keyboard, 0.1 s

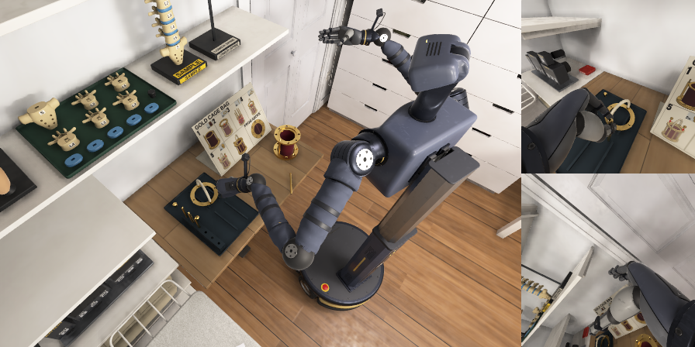R 299 686 1178, -85 4 -52, -51 9 85, 96, tips 15 -12 123, 21 106 124, 4 106 125, -13 107 122, -28 104 102. L -150 1038 676, -17 81 56, 97 4 24, 0, tips 15 -35 125, 16 -56 126, 7 -44 67, -10 -41 60, -21 -40 54. Base. Camera 2058, 0 82 57, 100 0 0

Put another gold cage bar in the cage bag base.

L> d14 r4 w18 e2
